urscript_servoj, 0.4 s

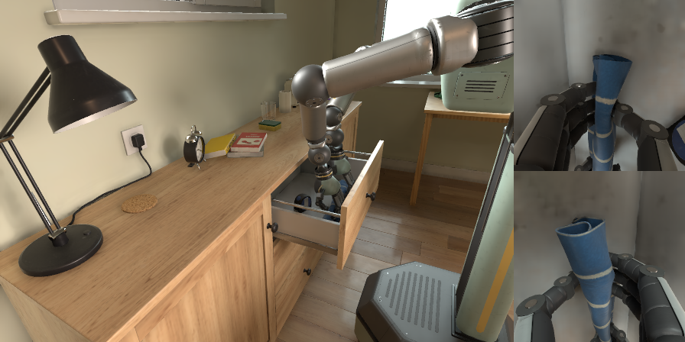R joints 77 11 -128 85 -49 4 -16, 402 -56 44, -22 7 -97, -98 -1 22, 34, tips 0 -33 145, 23 14 147, 0 19 146, -23 19 146. L joints 77 17 -127 89 -50 2 -19, 392 96 42, -23 -6 -97, 97 -2 -23, 6, tips 0 18 146, 23 -8 147, 0 -6 147, -23 -5 147. Torso joints 691. Base. Camera 131 1030 667, 48 -77 -43, -86 -50 -6
servoj([1.3491, 0.1983, -2.2253, 1.4841, -0.8512, 0.0658, -0.2739]) # right
rq_move(186) # right
set_thumb([0.000, -0.033, 0.145]) # right
set_index([0.023, 0.014, 0.147]) # right
set_middle([0.000, 0.019, 0.146]) # right
set_ring([-0.023, 0.019, 0.146]) # right
servoj([1.3406, 0.3050, -2.2178, 1.5457, -0.8647, 0.0351, -0.3401]) # left
rq_move(242) # left
set_thumb([0.000, 0.018, 0.146]) # left
set_index([0.023, -0.008, 0.147]) # left
set_middle([0.000, -0.006, 0.147]) # left
set_ring([-0.023, -0.005, 0.147]) # left
set_torso([0.691])
set_base([0.000, 0.000, 0.0000])

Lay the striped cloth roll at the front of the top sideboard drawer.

servoj([1.3113, 0.1823, -2.2361, 1.4318, -0.8368, 0.0770, -0.2975]) # right
rq_move(216) # right
set_thumb([0.000, -0.016, 0.141]) # right
set_index([0.023, 0.004, 0.144]) # right
set_middle([0.000, 0.012, 0.144]) # right
set_ring([-0.023, 0.011, 0.144]) # right
servoj([1.3045, 0.2872, -2.2257, 1.4931, -0.8515, 0.0502, -0.3645]) # left
rq_move(255) # left
set_thumb([0.000, -0.001, 0.138]) # left
set_index([0.023, 0.001, 0.143]) # left
set_middle([0.000, 0.004, 0.143]) # left
set_ring([-0.023, 0.005, 0.143]) # left
set_base([0.000, 0.000, 0.0002])
